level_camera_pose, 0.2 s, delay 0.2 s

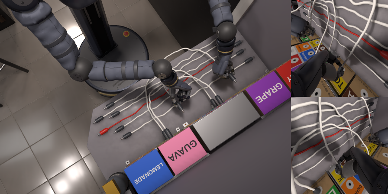R 144 1043 179, 7 61 -79, 73 50 46, 4, tips 13 33 124, 16 59 125, 6 45 63, -10 43 56, -22 42 51. L 370 1030 305, 71 61 -35, 68 -47 56, 4, tips 13 -33 124, 17 -59 126, 7 -45 62, -10 -43 56, -22 -42 51. Camera 1117, 0 98 20, 100 0 0
R536761295507561421573550546004t500500500i500500500m500500500r500500500l500500500 L593758326571561465568453556004t500500500i500500500m500500500r500500500l500500500

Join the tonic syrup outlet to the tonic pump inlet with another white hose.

R542767284509561422573550547000t504525490i505476489l501499500 L596767319568562460573450547000t505475490i504525489
